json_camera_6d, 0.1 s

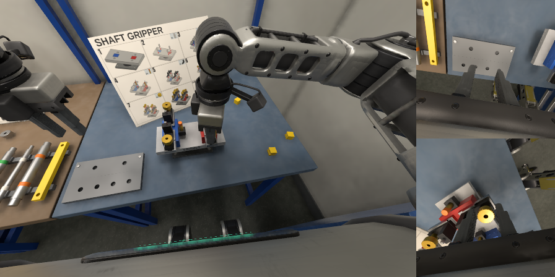R 9 -15 382, -1 58 82, -13 81 -57, 35. L -313 -19 320, 0 58 81, 99 -10 7, 36. Base. Head -6 54. Camera 436, 0 -58 -81
{"right": {"position": [0.009, -0.015, 0.382], "rotation": [0.991, 0.117, -0.066, -0.134, 0.808, -0.573], "gripper": 0.035}, "left": {"position": [-0.313, -0.019, 0.320], "rotation": [-0.117, -0.808, 0.577, 0.993, -0.096, 0.067], "gripper": 0.036}, "base": [0.000, 0.000, 0.000], "head": [-0.100, 0.949]}

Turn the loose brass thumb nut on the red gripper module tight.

{"right": {"position": [0.009, -0.015, 0.382], "rotation": [0.928, -0.300, 0.219, 0.372, 0.759, -0.535], "gripper": 0.035}, "left": {"position": [-0.313, -0.019, 0.320], "rotation": [-0.117, -0.808, 0.577, 0.993, -0.096, 0.067], "gripper": 0.036}, "base": [0.000, 0.000, 0.000], "head": [-0.100, 0.946]}
